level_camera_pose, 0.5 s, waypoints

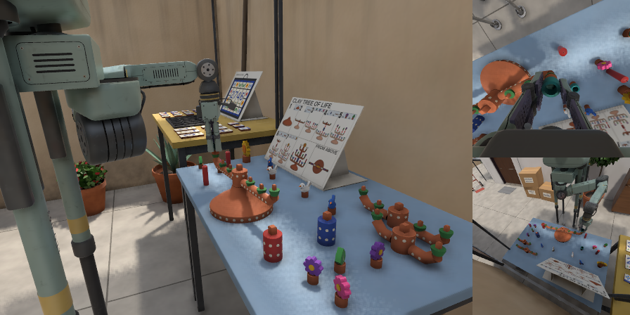R -86 251 991, 4 100 -1, 3 1 100, 29. Base. Camera 408, -1 29 96, 100 5 0
R479563498504600499503501600029 B500500500

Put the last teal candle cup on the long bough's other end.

R479563498503600499503501600047
